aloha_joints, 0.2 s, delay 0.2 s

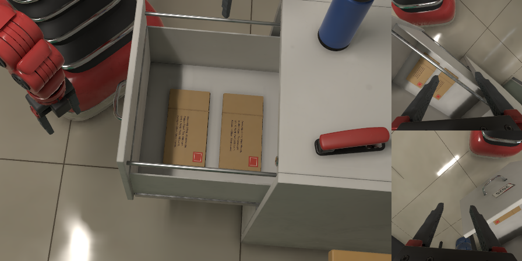R joints -1 8 36 25 76 -39 13, 512 -303 377, 2 0 -100, -1 100 0, 57. L joints -15 5 32 26 67 -37 26, 509 205 307, 0 0 -100, 0 100 0, 80. Torso joints 587. Camera 1006 -421 1499, -25 26 -93, 65 76 4
[-0.255, 0.090, 0.557, 0.445, 1.176, -0.643, 0.456, 1.00, -0.025, 0.144, 0.620, 0.443, 1.334, -0.680, 0.227, 0.71, 0.587]

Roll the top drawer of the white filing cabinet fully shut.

[-0.203, 0.108, 0.556, 0.464, 1.217, -0.669, 0.483, 1.00, 0.234, 0.056, 0.538, 0.574, 1.280, -0.584, 0.319, 0.00, 0.587]
